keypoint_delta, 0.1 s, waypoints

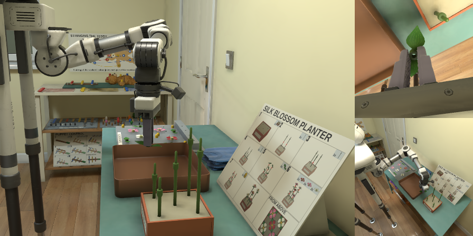R -70 270 872, 1 100 -1, -12 -1 -99, 12. Base. Camera 466, 1 23 97, 100 -2 0

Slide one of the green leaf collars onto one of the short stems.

R508501426503500494502500504 B500500500
